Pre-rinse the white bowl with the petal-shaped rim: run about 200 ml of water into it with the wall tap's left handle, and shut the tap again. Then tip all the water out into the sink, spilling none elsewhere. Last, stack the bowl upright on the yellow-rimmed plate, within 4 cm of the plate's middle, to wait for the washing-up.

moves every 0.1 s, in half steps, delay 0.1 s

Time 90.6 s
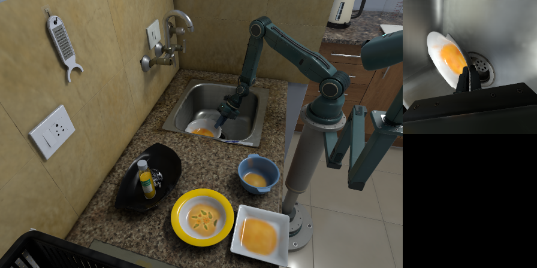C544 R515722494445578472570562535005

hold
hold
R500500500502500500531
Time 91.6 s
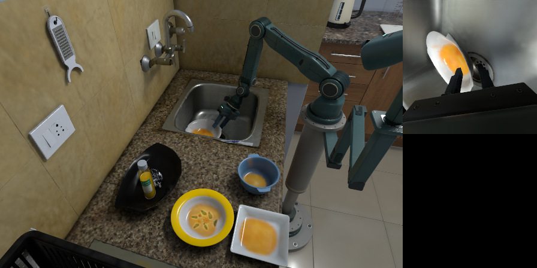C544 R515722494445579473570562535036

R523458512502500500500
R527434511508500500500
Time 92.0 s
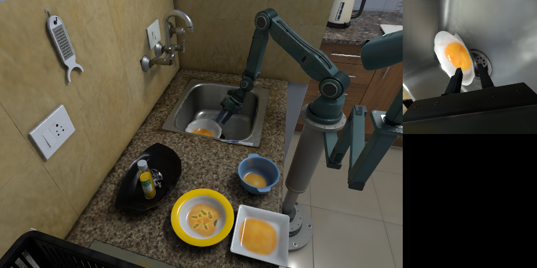C544 R519712496444579476570561537036

R481396487536502505500
R476394484538502507500
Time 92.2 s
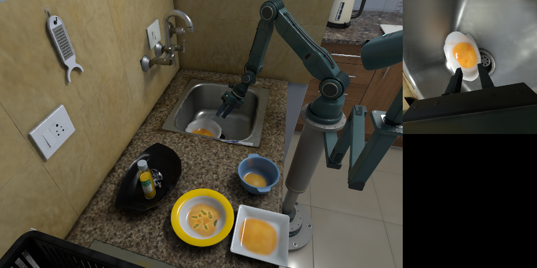C544 R519701495443581485569557544036

R474394483540502506500
R472392481540502506500
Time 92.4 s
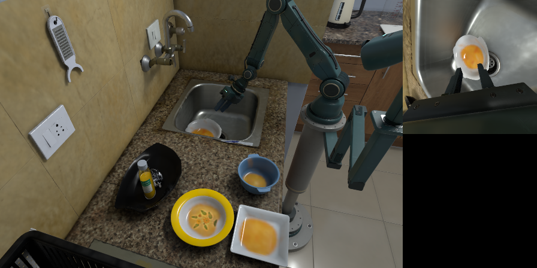C544 R516690493441581497568552551036

R469392480542502506500
R467392478542502506500
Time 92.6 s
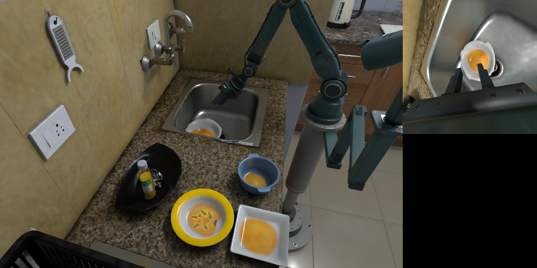C544 R513679491439579508568546557036

R466396474544502505500
R462398473544502505500
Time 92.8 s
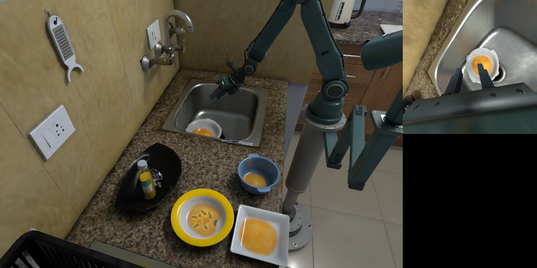C544 R510669489438576520567538563036

R460400471544502507500
R457402470544504507500
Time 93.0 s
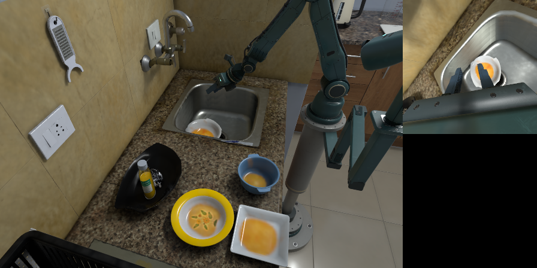C544 R506658486436570532567529568036

R457408468544504507503
R454408464546502507500
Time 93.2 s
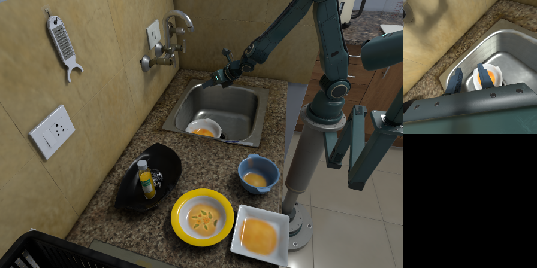C544 R502648483435563543567521571036

R454410462546502507500
R452412463544502507500
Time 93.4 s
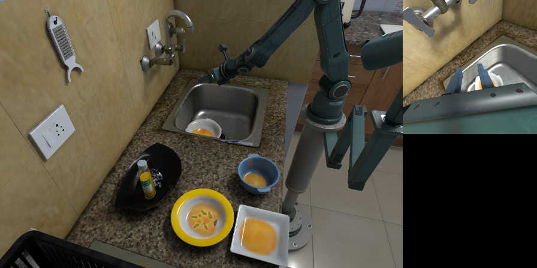C544 R497639479434554552567511574036

R450414463544502507500
R449416467544502505500
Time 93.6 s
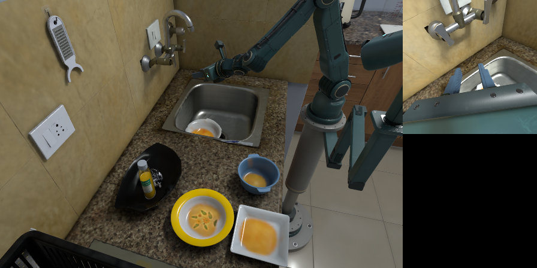C544 R492630475433543560567501574039

R445428482538502505500
R440444508527502505500
